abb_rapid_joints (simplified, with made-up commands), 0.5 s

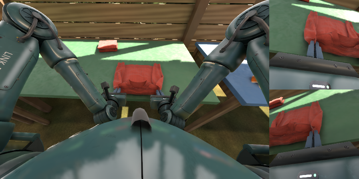R joints 106 8 -146 139 -164 98 -28, 402 -112 42, 90 1 -44, 1 -100 -1, 4. L joints 104 11 -143 138 -164 98 -33, 406 110 40, 89 0 -45, 0 -100 -1, 4. Torso joints 312. Base. Head 3 52. Camera 105 4 434, 62 3 -78, 5 -100 0
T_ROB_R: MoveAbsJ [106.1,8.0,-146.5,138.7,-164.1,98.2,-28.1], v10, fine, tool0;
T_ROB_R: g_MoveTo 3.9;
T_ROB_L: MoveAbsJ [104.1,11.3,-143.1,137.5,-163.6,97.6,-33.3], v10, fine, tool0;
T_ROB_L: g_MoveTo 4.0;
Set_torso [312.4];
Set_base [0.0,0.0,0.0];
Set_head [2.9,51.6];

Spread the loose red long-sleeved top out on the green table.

T_ROB_R: MoveAbsJ [105.5,7.9,-146.6,138.6,-164.2,98.3,-27.9], v10, fine, tool0;
T_ROB_R: g_MoveTo 2.9;
T_ROB_L: MoveAbsJ [103.5,11.1,-143.2,137.5,-163.6,97.8,-33.1], v10, fine, tool0;
T_ROB_L: g_MoveTo 1.3;
Set_base [-0.2,-0.1,0.0];
